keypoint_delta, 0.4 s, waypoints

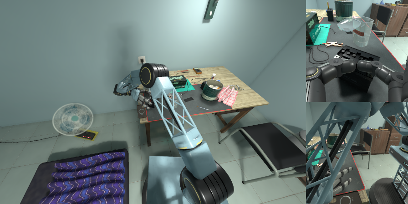R -21 652 646, 96 27 -3, -3 -2 -100, 2, tips 0 -14 158, 30 112 167, 0 10 160, -30 110 168. Base. Head 2 48. Camera 1497, 0 74 67, 100 0 0

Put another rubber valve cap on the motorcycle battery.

R498501500499500496500501505t500502499i500504497m500497499r500499500 B500500500 E500500
